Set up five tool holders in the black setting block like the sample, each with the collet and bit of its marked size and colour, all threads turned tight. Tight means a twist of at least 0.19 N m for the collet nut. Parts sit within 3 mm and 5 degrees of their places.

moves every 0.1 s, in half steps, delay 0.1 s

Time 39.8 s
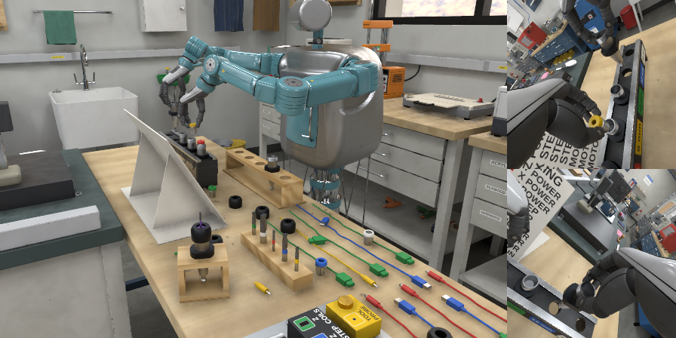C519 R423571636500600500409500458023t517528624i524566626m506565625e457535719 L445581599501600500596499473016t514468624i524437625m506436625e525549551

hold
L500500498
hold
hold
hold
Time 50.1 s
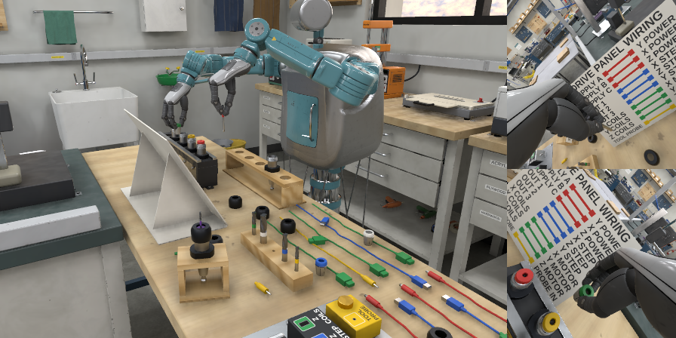C519 R433579594500600500435499424017t515530624i524562625m506562625e454540685 L477555531500600500582500557000t515459624i524450625m507451625e560536522

R500498580 L451520614500506500500
R503502573 L451524614502506500500e425500547
R506506561e504498561 L451528612502506500500e429498551
R508512545 L451532608500506500500
R505512529 L456536602500506500500
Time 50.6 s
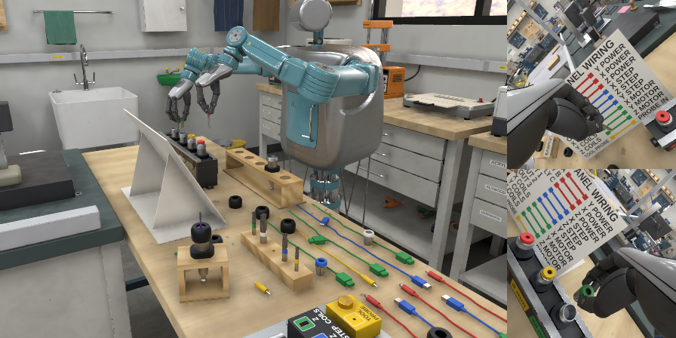C519 R433579615500600500435499424017t515530624i524562625m506562625e454541707 L462562565500600500585500552000t515459624i524450625m507451625e537537536

R503510514 L464538581
L474536556500504502500
L487522529
hold
hold
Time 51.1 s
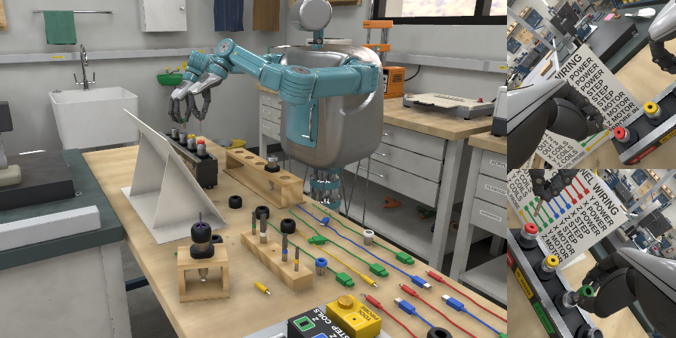C519 R434581618500600500435500424017t515530624i524562625m506562625e454542709 L455569581500600500587500549000t515459624i524450625m507451625e529540544

L500500500
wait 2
R500514498500498500500 L502516502
R498526498 L502530502502500502500
R498530498 L502530502
R500526500 L502522500500500502500
